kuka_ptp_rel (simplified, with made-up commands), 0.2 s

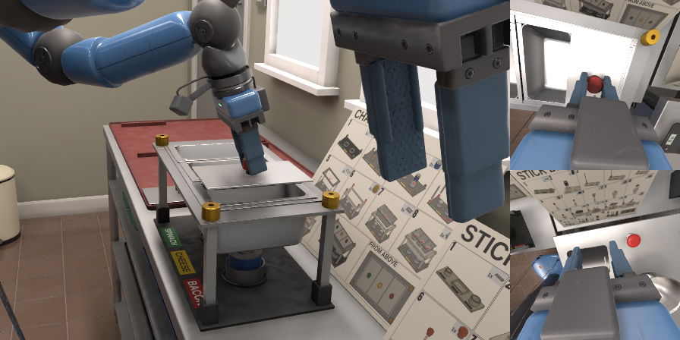R joints 61 77 41 16 -109 -55, 467 -791 397, 29 0 -96, 0 -100 0, 53. L joints -49 54 56 -13 -98 45, 561 -255 226, 30 0 -95, -1 -100 0, 29. Torso joints 701. Base. Camera 270 -1021 490, 34 88 -32, 94 -35 4

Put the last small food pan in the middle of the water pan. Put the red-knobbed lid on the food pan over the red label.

R: PTP_REL {A1 -0.05, A2 -0.19, A3 0.55, A4 -0.01, A5 -0.30, A6 0.12}
L: PTP_REL {A1 -0.44, A2 1.18, A3 -3.52, A4 0.00, A5 2.22, A6 0.96}
L: GRIP(18.4)
